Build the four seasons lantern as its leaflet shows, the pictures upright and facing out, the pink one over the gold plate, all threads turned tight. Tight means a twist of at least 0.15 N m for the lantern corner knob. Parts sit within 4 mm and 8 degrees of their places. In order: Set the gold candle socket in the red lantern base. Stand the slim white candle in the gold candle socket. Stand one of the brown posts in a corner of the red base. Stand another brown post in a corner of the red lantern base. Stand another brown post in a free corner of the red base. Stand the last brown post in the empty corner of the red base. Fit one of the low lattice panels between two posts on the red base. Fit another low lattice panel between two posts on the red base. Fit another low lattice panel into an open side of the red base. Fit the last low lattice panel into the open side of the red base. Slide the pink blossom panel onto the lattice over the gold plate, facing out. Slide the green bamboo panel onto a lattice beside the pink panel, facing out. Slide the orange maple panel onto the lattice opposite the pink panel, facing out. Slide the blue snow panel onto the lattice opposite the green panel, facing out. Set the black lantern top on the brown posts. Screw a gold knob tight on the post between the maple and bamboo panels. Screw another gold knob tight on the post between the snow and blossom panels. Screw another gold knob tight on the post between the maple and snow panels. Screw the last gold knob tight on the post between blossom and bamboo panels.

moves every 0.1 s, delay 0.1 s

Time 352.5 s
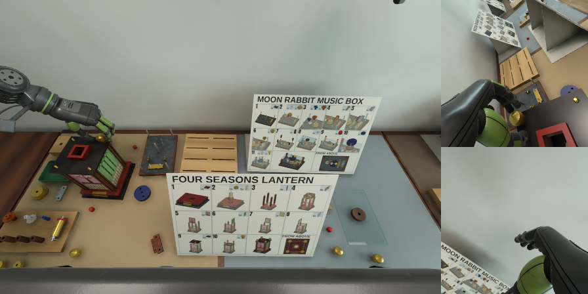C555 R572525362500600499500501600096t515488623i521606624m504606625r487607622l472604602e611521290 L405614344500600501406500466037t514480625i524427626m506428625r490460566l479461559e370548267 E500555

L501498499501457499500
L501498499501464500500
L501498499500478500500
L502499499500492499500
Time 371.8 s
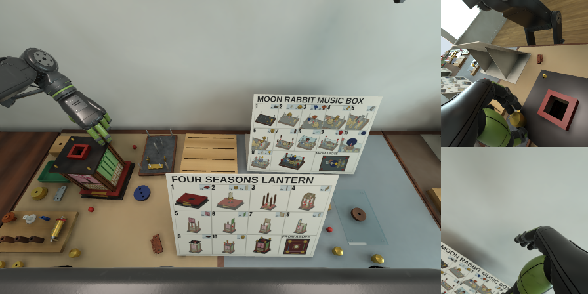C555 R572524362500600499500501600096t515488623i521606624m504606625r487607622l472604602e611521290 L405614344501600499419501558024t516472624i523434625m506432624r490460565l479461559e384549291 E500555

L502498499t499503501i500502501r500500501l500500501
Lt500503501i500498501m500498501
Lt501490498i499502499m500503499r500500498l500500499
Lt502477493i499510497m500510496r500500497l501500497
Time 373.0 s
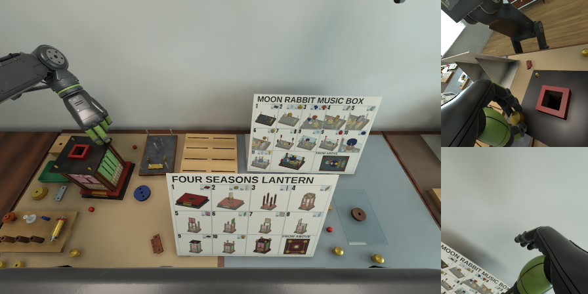C555 R572525362500600499500501600096t515488623i521606624m504606625r487607622l472604602e611521290 L405614344500600499433501575016t518468624i523437625m505437624r490460559l479460554e387549294 E500555

L501498498500523500500t498475490m501510496r500499498l500499498
L501498498500523500500
L501498498500523501500t495475489i498514495r500499499e511496511
L501498497500517501500
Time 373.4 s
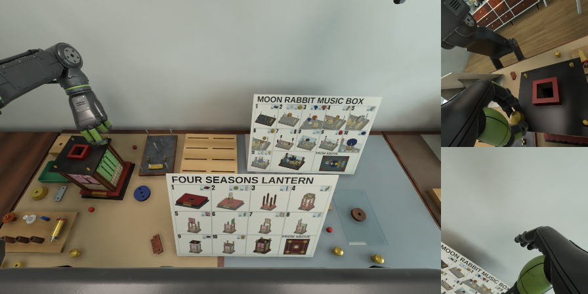C555 R572525362500600499500501600096t515488623i521606624m504606625r487607622l472604602e611521289 L405614344499600499465501594015t521468624i524436625m505438624r490459557l478459551e392548299 E500555

L501498497500508500500
L500498498t493475490r499499499l500499499
hold
Lt492475490m501508497
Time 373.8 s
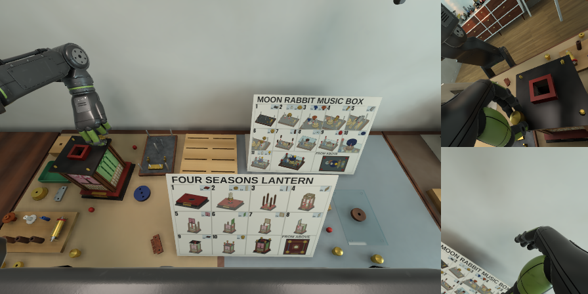C555 R572525362500600499500501600096t515488623i521606624m504606625r487607622l472604602e611521289 L405614344500600499471501596016t521468624i524437625m505438624r490457556l478458551e392548299 E500555

Lt495476491i498513496m500508497
Lt495488496i499506498m500504498
Lt500501500i500499500m500500499
L500499498500500500500t500502500i500498500m500498500
Lt500504500i500496500m500496500
L500499498500499500500t497508500i500493500m500492501r500501502l500501501
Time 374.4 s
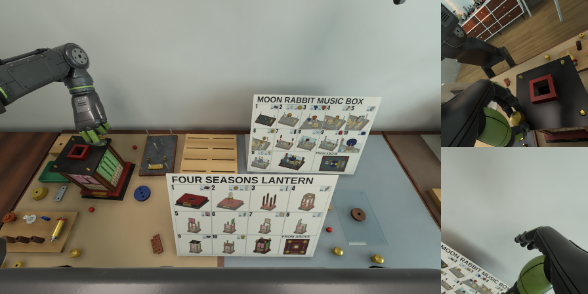C555 R572525362500600499500501600096t515488623i521606624m504606625r487607622l472604602e611521289 L405614344500600499471501596020t522471624i524435625m505436624r489457556l478458551e392548299 E500555

Lt495508500i500495500m501492501r500501503l501502505
L501499499500499500500t495505500m501496501r500502507l501501503
L501499499500499500500t497501500l501502505
L500499499500486500500t498500500l500500503
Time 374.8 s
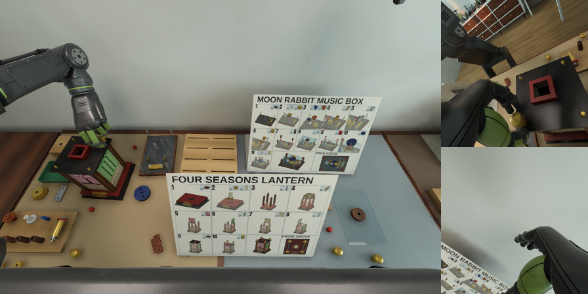C555 R572525362500600499500501600096t515488623i521606624m504606625r487607622l472604602e611521290 L405614344500600499470501595035t517478624i524429625m506429625r490460561l478459554e392548299 E500555

L500499499501467500500r500500502l500500503
L499499499501454499500r500500502l500500502e481501481
L499498498500451499500m500499500
L500498498500463499500r500500502
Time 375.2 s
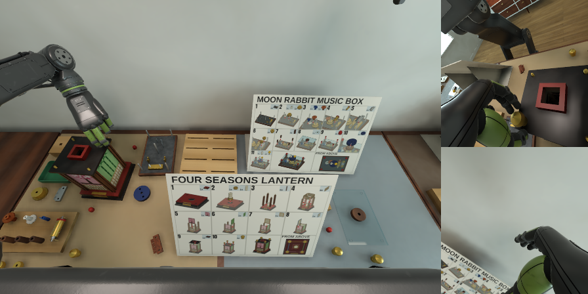C555 R572525362500600499500501600096t515488623i521606624m504606625r487607622l472604602e611521289 L405614344500600499428501569034t515478624i524429625m506429625r490460564l478460558e384549291 E500555

L501498498500482499500l501500501
hold
L501499500
Ll500501501
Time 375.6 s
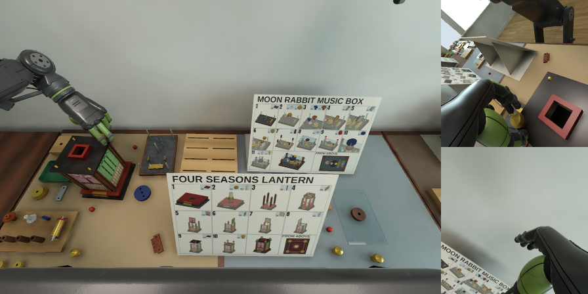C555 R572525362500600499500501600096t515488623i521606624m504606625r487607622l472604602e611521290 L406614344501600499413501549035t515478624i524429625m506428625r490460566l479460559e382549289 E500555

Lt500499500i500501500m500501500
L501499498501501501500t500497500m500502500
Lt501488498i499506499m500506498r500500498l501499498
Lt500496500i500505500m500505500r501500500l501500500
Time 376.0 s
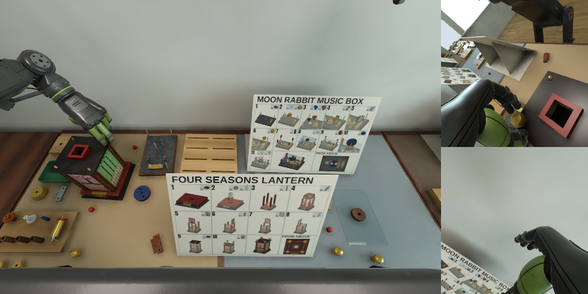C555 R572525362500600499500501600096t515488623i521606624m504606625r487607622l472604602e611521290 L406614344500600500413500550031t516476624i524430625m506430625r490460566l478461560e382549288 E500555

L501499499500500501500t499498501m500504501r500500501
Lt499505501i500503501m500503501r500500501
Li500504500m500505500
L500499498i500505500m500505500
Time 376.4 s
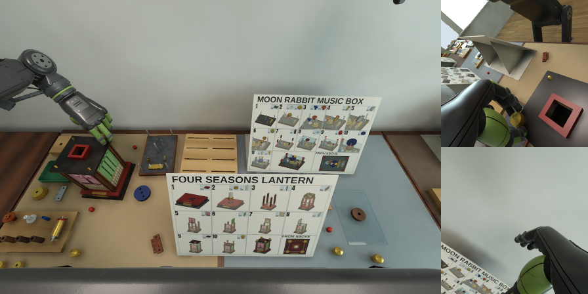C555 R572525362500600499500501600096t515488623i521606624m504606625r487607622l472604602e611521290 L406614344499600500413500550024t515475625i523436626m506435625r490460566l479461560e382549288 E500555

Lt500501500i500506500m500505500
Li500503500m500505500
Lt501492499i500503499m500502499l500500499
Lt502482496i499506497m500506497r500500497l500500498
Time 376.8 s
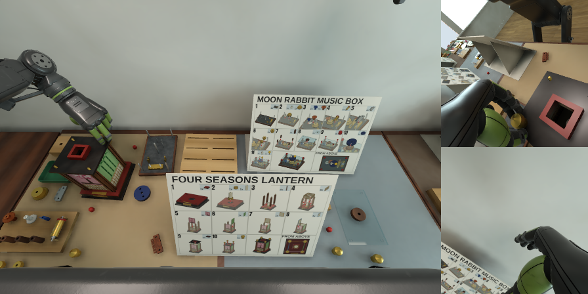C555 R572525362500600499500501600096t515488623i521606624m504606625r487607622l472604602e611521290 L406614344499600500413500550020t515476624i524440626m506441626r490460566l479461560e382549288 E500555

Lt503473491i498511495m499511494l501500497
L500499499500506500500t502473490i497513494m499513493r500500497
L501498499500515500500t501483495i498509497m500509496r500500497l501499497
L502498499500521500500i498510497r500500497
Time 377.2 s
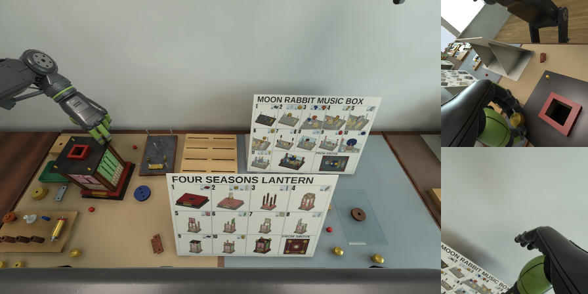C555 R572525362500600499500501600096t515488623i521606624m504606625r487607622l472604602e611521290 L406614344499600499417500555016t515471624i523440625m505441625r490460563l479461557e382549289 E500555

L501498499500522500500t500482495m500509496r500500497l500500498
L500499499500522500500t499479493i498513495m500510495r500500497l500500498
L500499498500523501500t497477492i498514495m500510495l500500498e513497515
L500498498500523501500t496476491i498515494m500510495r500499498l500499498
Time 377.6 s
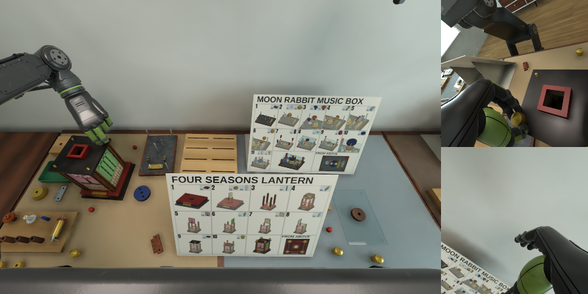C555 R572525362500600499500501600096t515488623i521606624m504606625r487607622l472604602e611521289 L406614344500600500442500581016t520472624i523439625m506443624r490460559l479460553e388549295 E500555

L499498498500523500500t494476491r500499498
L499498499500517500500l500499499
Lt492476491m500508496r499499499l500499499
hold
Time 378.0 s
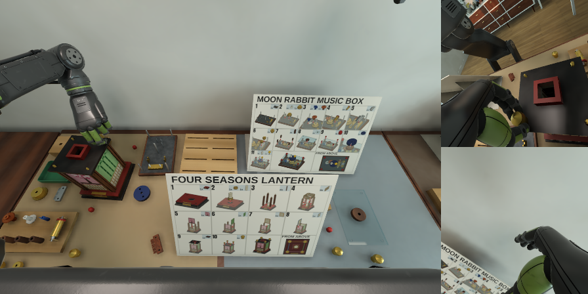C555 R572525362500600499500501600096t515488623i521606624m504606625r487607622l472604602e611521289 L406614344499600500462500592015t522471624i523439625m506443624r490459557l478459552e390549298 E500555

Lt490477491r500499499l500499499
hold
Lt489476491r500498499
Lt494484495i499511496m500505497r500499500
Lt497495499i500503499m500502499r500501500
Lt500501500i500499500m500499500
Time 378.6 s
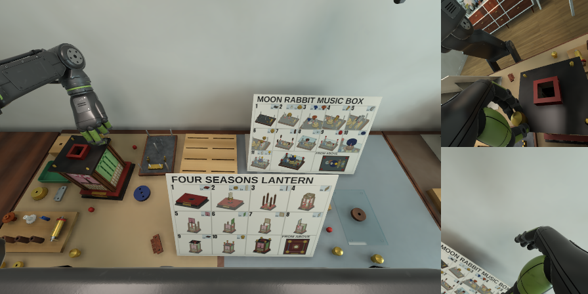C555 R572525362500600499500501600096t515488623i521606624m504606625r487607622l472604602e611521289 L406614344499600499462500592016t522472624i524438625m506443624r490458556l478458551e391549298 E500555

Lt500503500i499497500m500497500
Lt499505500i499494500m500493500r500500501l500500501
Lt496509500i500490500m500485501r500501504l501502503
Lt495506500i500492500m500484500r500501503l501502505
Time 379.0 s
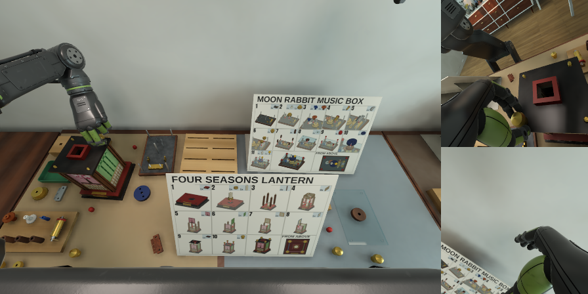C555 R572525362500600499500501600096t515488623i521606624m504606625r487607622l472604602e611521290 L405614344499600500462500593030t521477624i523431625m506434625r490459558l478459552e391548298 E500555

Lt495502500i500496500m500490500r500501506l500501503
Lt497499500m500499500l501502503
Lr500501503l501501503
Lr500500502
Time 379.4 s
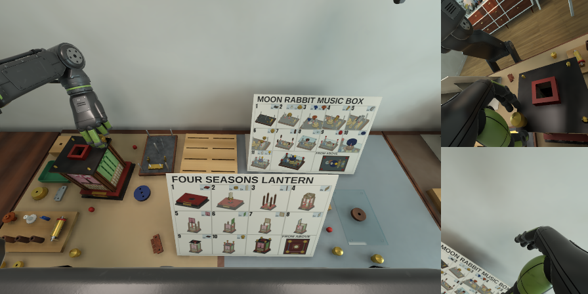C555 R572525362500600499500501600096t515488623i521606624m504606625r487607622l472604602e611521290 L405614344499600500462500593038t516480624i523427625m506426625r490460563l479461557e391548298 E500555

Lr500500502
Lt499499500l500500502
Lr500499501
hold
L501495498
L501482498
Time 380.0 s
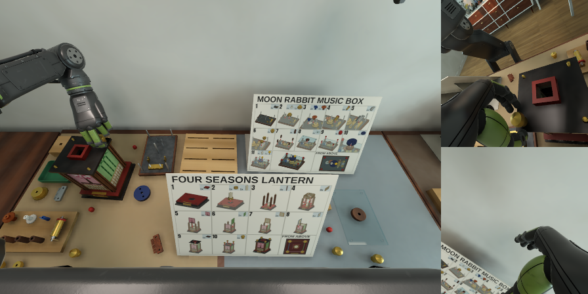C555 R572525362500600499500501600096t515488623i521606624m504606625r487607622l472604602e611521290 L406613344499600500462500593036t515478624i523427625m506427625r490460566l479461560e391548298 E500555

L500472496
L500475485e489486488
L500483472
L500487460
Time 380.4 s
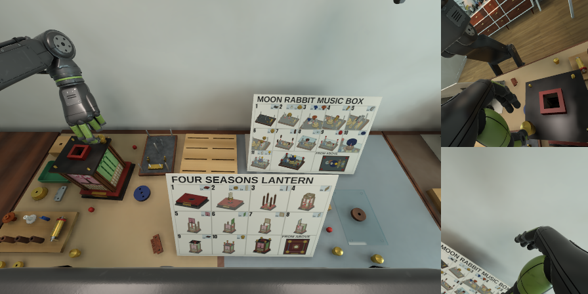C555 R572525362500600499500501600096t515488623i521606624m504606625r487607622l472604602e611521289 L406604338499600500462500593036t515478624i523427625m506427625r490460566l479461560e385543292 E500555

L500488455
L500489457
L500490462
L500493468
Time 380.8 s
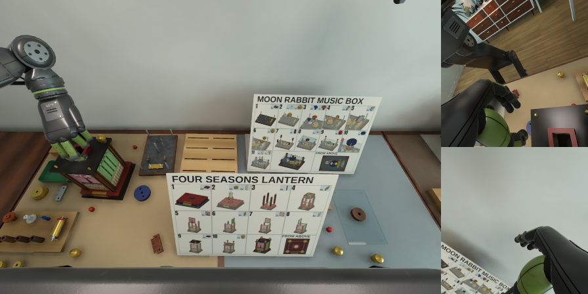C555 R572525362500600499500501600096t515488623i521606624m504606625r487607622l472604602e611521290 L406600320499600500462499593036t515478624i523427625m506427625r490460566l479461560e375543278 E500555

L501496475
L501498486
hold
L500499499
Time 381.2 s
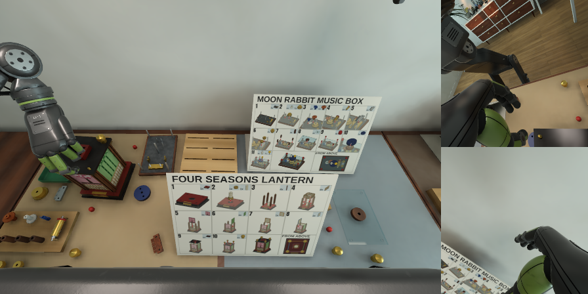C555 R572525363500600499500501600096t515488623i521606624m504606625r487607622l472604602e611521290 L406599314499600500462500593036t515478624i523427625m506427625r490460566l479461560e372543272 E500555

hold
B500499500
B497494500
B491483500
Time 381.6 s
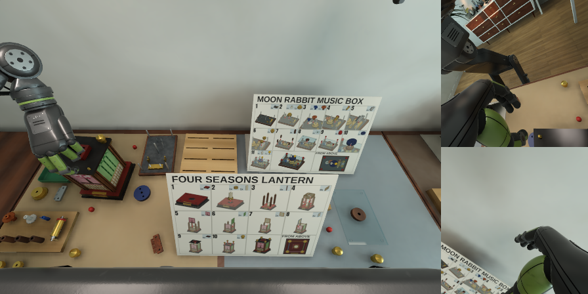C555 R572525362500600499500501600096t515488623i521606624m504606625r487607622l472604602e612521289 L406599314500600500462500593036t515478624i523427625m506427625r490460566l479461560e373543271 E500555

B485471500
B479461500
B475453500
B472447500
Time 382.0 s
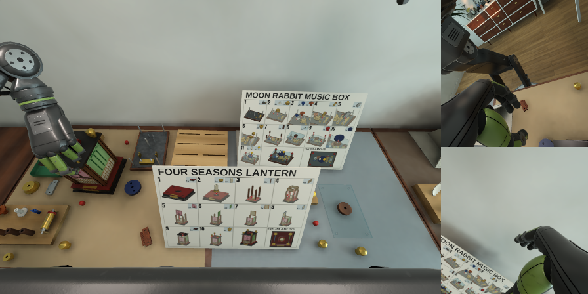C555 R573525362500600499500501600096t515488623i521606624m504606625r487607622l472604602e613522288 L407599313499600500462500593036t515478624i523427625m506427625r490460566l479461560e373543271 E500555

L500499499 B470444500
B470443500
B471445499
B473448499
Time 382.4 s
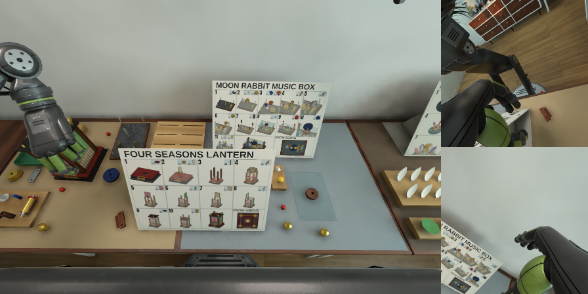C555 R572525363500600499500501600096t515488623i521606624m504606625r487607622l472604602e610521290 L406599314499600500462500593036t515478624i523427625m506427625r490460566l479461560e372543272 E500555

B475453500
B480462500
B485472500
B491483500
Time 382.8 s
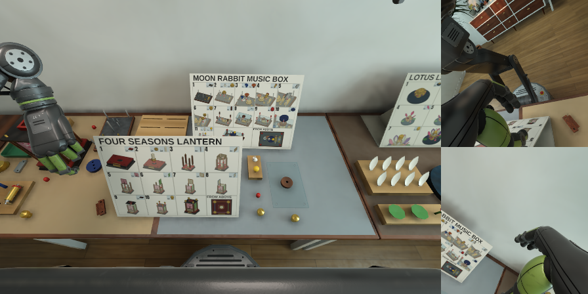C555 R571525363499600499500501600096t515488623i521606624m504606625r487607622l472604602e608521291 L405598314499600500462500593036t515478624i523427625m506427625r490460566l479461560e370543273 E500555

B496493500
hold
hold
hold
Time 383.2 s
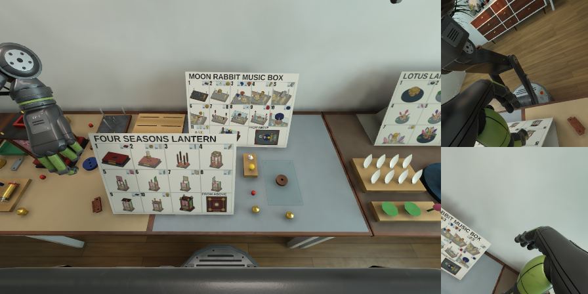C555 R571525363500600499500501600096t515488623i521606624m504606625r487607622l472604602e610521290 L405599314499600500462500593036t515478624i523427625m506427625r490460566l479461560e372543272 E500555

hold
hold
hold
hold
